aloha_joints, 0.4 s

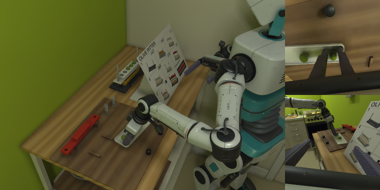R joints 6 1 -29 122 74 -78 143, 275 145 156, -17 97 -16, 97 13 -21, 128. L joints 98 135 -107 125 -108 65 -160, 218 579 30, 31 15 -94, -46 89 0, 29. Torso joints 378. Base. Camera -406 949 885, 63 -44 -64, -56 -83 2
[1.714, 2.353, -1.868, 2.173, -1.880, 1.137, -2.791, 0.23, 0.108, 0.019, -0.505, 2.123, 1.293, -1.367, 2.488, 1.00, 0.378, 0.000, 0.000, 0.000]

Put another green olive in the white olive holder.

[1.715, 2.349, -1.869, 2.172, -1.881, 1.138, -2.787, 0.19, 0.108, 0.019, -0.505, 2.122, 1.293, -1.367, 2.488, 1.00, 0.378, 0.000, 0.000, 0.000]
